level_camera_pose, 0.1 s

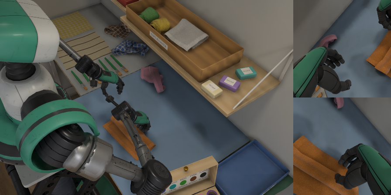R -39 1044 740, -9 99 -9, 74 13 66, 26, tips 15 27 124, 21 67 125, 4 68 125, -13 66 122, -27 69 110. L -154 992 913, 0 100 -1, -95 -1 -31, 47, tips 15 -17 124, 21 -79 125, 4 -79 125, -12 -79 121, -28 -81 109. Base. Camera 1092, 1 75 67, 100 -1 0
R490761435491599491574513566026t500500500i500500500m500500500r500500500l500500500 L462748478500600499405499469047t500500500i500500500m500500500r500500500l500500500 B500500500

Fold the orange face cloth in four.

R490763435491599491574513566022t500502501i500497501m500497501r500499500l500498500 L462747481500600499405499468043i500502500m500501500r500502500l500502500
